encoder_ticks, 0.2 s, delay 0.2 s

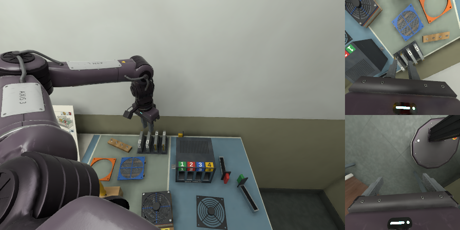R joints -56 -10 44 119 -58 -53 17, 64 -366 820, 0 0 -100, 0 100 0, 110. L joints 116 77 -130 97 -75 4 109, 425 458 1026, 0 0 -100, 0 100 0, 28. Torso joints 857. Base. Head 40 43. Camera 117 58 1572, 55 46 -69, 64 -77 0
1406,1940,2548,3396,1391,1448,2246,110,3371,2923,572,3151,1193,2091,3284,28,857,0,0,2048,2504,2542

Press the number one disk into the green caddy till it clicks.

1406,1940,2549,3395,1389,1449,2247,110,3372,2923,572,3154,1192,2090,3285,28,857,10,16,2044,2504,2542
